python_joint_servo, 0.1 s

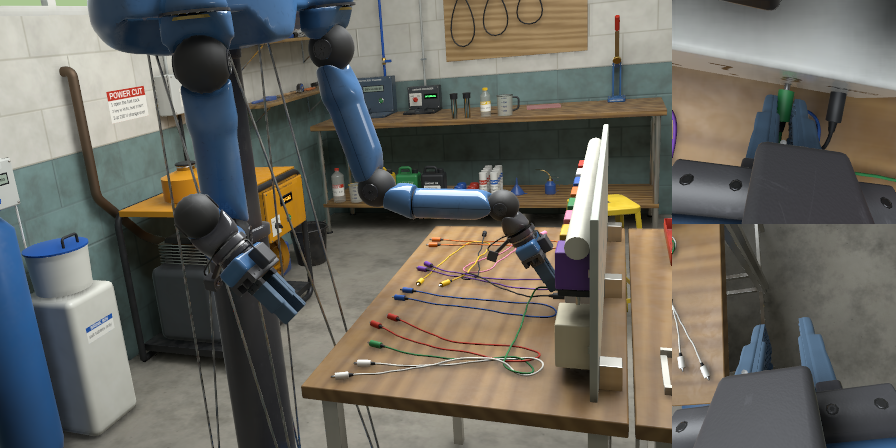R joints 52 -9 129 40 -99 -56, 392 -388 252, 65 20 -73, 30 -95 0, 28. L joints 12 8 81 -2 -59 3, 585 326 66, 49 13 -86, 24 -97 0, 14. Torso joints 841. Base. Camera 1104 -1162 681, -59 76 -27, 80 59 -10
right.servo_j([0.915, -0.159, 2.245, 0.703, -1.727, -0.973])
right.gripper.move(0.028)
left.servo_j([0.205, 0.142, 1.410, -0.027, -1.024, 0.050])
left.gripper.move(0.014)
torso.move(0.841)
base.move(0.000, 0.000, 0.000)

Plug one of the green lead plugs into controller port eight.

right.servo_j([0.903, -0.155, 2.241, 0.696, -1.721, -0.966])
left.servo_j([0.206, 0.188, 1.347, -0.026, -1.006, 0.048])
left.gripper.move(0.000)
